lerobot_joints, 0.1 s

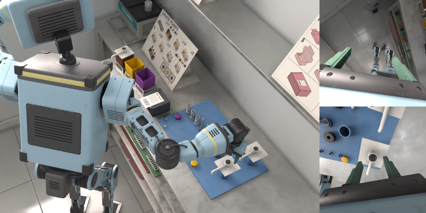R joints 120 138 -90 88 -94 93 -29, 8 -753 169, -1 0 -100, -35 -94 1, 54. L joints 136 53 -68 119 122 -115 76, 358 243 408, 0 0 -100, 0 -100 0, 110. Torso joints 418. Base. Camera -948 -633 1578, 64 14 -76, 22 -97 1
{"right_j1.pos": 120.2, "right_j2.pos": 137.5, "right_j3.pos": -90.0, "right_j4.pos": 87.8, "right_j5.pos": -94.4, "right_j6.pos": 93.4, "right_j7.pos": -29.1, "right_grip.pos": 49, "left_j1.pos": 135.7, "left_j2.pos": 52.6, "left_j3.pos": -68.1, "left_j4.pos": 118.7, "left_j5.pos": 121.7, "left_j6.pos": -115.4, "left_j7.pos": 75.9, "left_grip.pos": 100, "t1.pos": 418.4, "forward.pos": 0.0, "left.pos": 0.0, "turn_left.pos": 0.0}

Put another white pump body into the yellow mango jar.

{"right_j1.pos": 121.5, "right_j2.pos": 137.1, "right_j3.pos": -94.1, "right_j4.pos": 86.9, "right_j5.pos": -95.3, "right_j6.pos": 90.1, "right_j7.pos": -29.3, "right_grip.pos": 49, "left_j1.pos": 135.7, "left_j2.pos": 52.6, "left_j3.pos": -68.1, "left_j4.pos": 118.7, "left_j5.pos": 121.7, "left_j6.pos": -115.5, "left_j7.pos": 75.9, "left_grip.pos": 100, "t1.pos": 418.4, "forward.pos": -0.1, "left.pos": -0.1, "turn_left.pos": 0.0}
